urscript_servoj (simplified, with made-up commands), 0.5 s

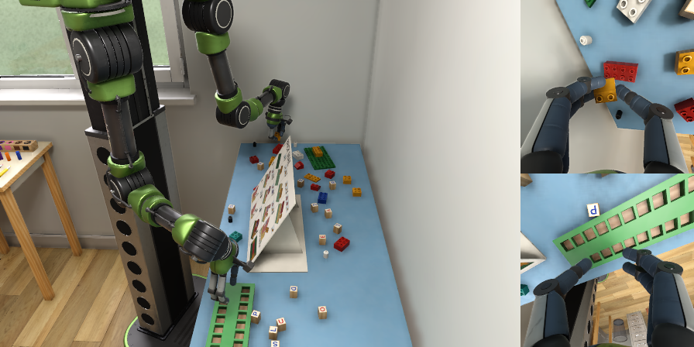R joints 23 -12 110 39 -111 77, 358 -266 857, 0 0 -100, 0 -100 0, 43, tips 0 -31 145, 12 30 147, -12 30 147. L joints 83 8 84 -5 -110 -2, 116 675 823, -2 38 -92, -16 -91 -37, 19, tips 0 19 144, 12 -11 144, -12 -23 147. Torso joints 702. Base. Camera 783 -926 1693, -37 77 -53, 91 41 -3
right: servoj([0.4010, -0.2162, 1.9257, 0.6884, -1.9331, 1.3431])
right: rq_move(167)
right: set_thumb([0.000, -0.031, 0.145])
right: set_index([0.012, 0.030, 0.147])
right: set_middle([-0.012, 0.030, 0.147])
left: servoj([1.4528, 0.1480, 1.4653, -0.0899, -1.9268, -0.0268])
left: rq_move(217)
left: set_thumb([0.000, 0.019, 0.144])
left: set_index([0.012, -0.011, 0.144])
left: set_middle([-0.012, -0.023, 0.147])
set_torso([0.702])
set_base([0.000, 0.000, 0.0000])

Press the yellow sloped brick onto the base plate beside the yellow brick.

right: rq_move(165)
right: set_thumb([0.000, -0.031, 0.146])
left: servoj([1.4396, 0.2096, 1.3823, 0.4001, -1.7437, 0.8226])
left: rq_move(247)
left: set_thumb([0.000, 0.011, 0.141])
left: set_middle([-0.012, -0.007, 0.142])
set_base([0.000, 0.000, -0.0001])
